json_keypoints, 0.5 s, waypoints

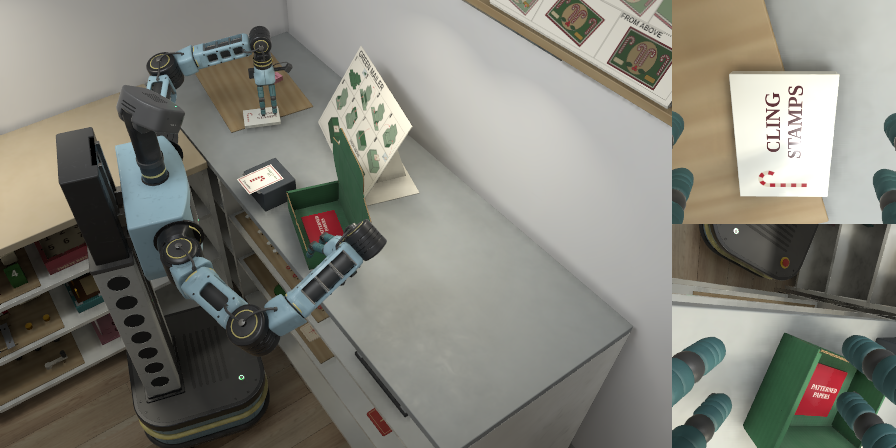R 394 -318 163, -27 51 -82, -39 72 57, 63, tips 18 -39 131, 19 40 131, -19 40 131, -19 -40 131. L 441 476 82, 0 1 -100, -15 -99 -1, 109, tips 19 63 131, 19 -63 131, -19 -63 131, -19 63 131. Base. Camera 124 -1299 1394, 20 65 -73, 95 -31 -2
{"right": {"points": [426.6, -378.5, 261.1, 410.3, -347.4, 139.1, 378.0, -287.8, 186.7], "thumb": [18.4, -39.4, 130.8], "index": [18.6, 39.6, 131.3], "middle": [-18.6, 39.6, 131.3], "ring": [-18.6, -39.7, 130.9]}, "left": {"points": [441.1, 475.1, 201.6, 430.9, 412.0, 81.3, 450.8, 539.5, 82.0], "thumb": [18.5, 62.5, 131.1], "index": [18.6, -62.6, 131.0], "middle": [-18.6, -62.8, 131.1], "ring": [-18.6, 62.5, 131.5]}, "base": [0.0, 0.0, 0.000]}

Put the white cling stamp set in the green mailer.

{"right": {"points": [426.5, -378.5, 261.2, 410.3, -347.5, 139.0, 377.8, -287.7, 186.9], "thumb": [18.4, -39.0, 130.7], "index": [18.6, 39.7, 130.5], "middle": [-18.6, 40.2, 130.4], "ring": [-18.6, -39.9, 130.5]}, "left": {"points": [415.9, 478.5, 144.5, 405.6, 415.3, 24.3, 425.3, 542.6, 24.8], "middle": [-18.6, -62.8, 131.2]}, "base": [0.0, 0.2, 0.000]}
